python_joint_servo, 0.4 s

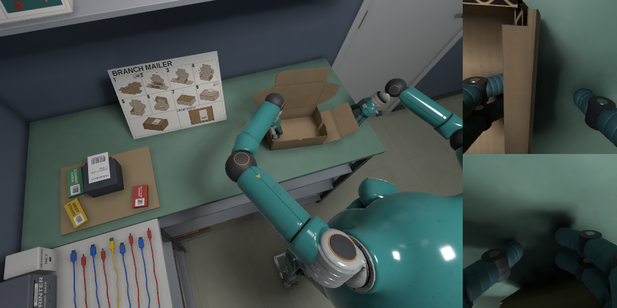R joints 52 53 -37 83 91 -77 -130, 520 -207 21, 6 50 -86, -93 34 13, 28, tips 0 -24 145, 12 21 147, -12 21 147. L joints 81 44 -73 74 85 -82 -50, 544 165 17, 1 -2 -100, 12 99 -2, 52, tips 0 38 145, 12 -31 145, -12 -30 145. Torso joints 485. Base. Camera 42 486 959, 44 -14 -89, -28 -96 1
right.servo_j([0.906, 0.921, -0.650, 1.445, 1.585, -1.350, -2.263])
right.gripper.move(0.028)
right.move_thumb(0.000, -0.024, 0.145)
right.move_index(0.012, 0.021, 0.147)
right.move_middle(-0.012, 0.021, 0.147)
left.servo_j([1.405, 0.765, -1.270, 1.299, 1.490, -1.425, -0.876])
left.gripper.move(0.052)
left.move_thumb(0.000, 0.038, 0.145)
left.move_index(0.012, -0.031, 0.145)
left.move_middle(-0.012, -0.030, 0.145)
torso.move(0.485)
base.move(0.000, 0.000, 0.000)

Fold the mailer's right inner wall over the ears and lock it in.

right.servo_j([0.887, 0.961, -0.635, 1.545, 1.585, -1.285, -2.277])
right.move_thumb(0.000, -0.023, 0.145)
right.move_index(0.012, 0.022, 0.147)
right.move_middle(-0.012, 0.022, 0.147)
left.servo_j([1.398, 0.754, -1.277, 1.294, 1.482, -1.416, -0.874])
left.gripper.move(0.069)
left.move_index(0.012, -0.049, 0.146)
left.move_middle(-0.012, -0.049, 0.146)
